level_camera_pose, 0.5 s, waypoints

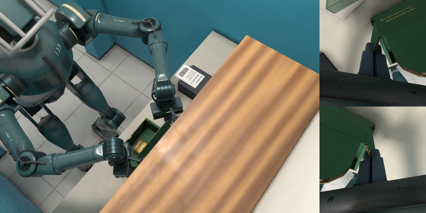R -183 1174 341, 8 100 0, -2 0 -100, 2. L -36 1176 528, 2 100 -8, -97 0 -24, 2. Base. Camera 1362, -5 89 45, 100 6 0
R454793335508600500498500400002 L491794382502600492403500476002 B500500500

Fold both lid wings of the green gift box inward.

R454793338508600496462500408000 L488794381505600493418500442000
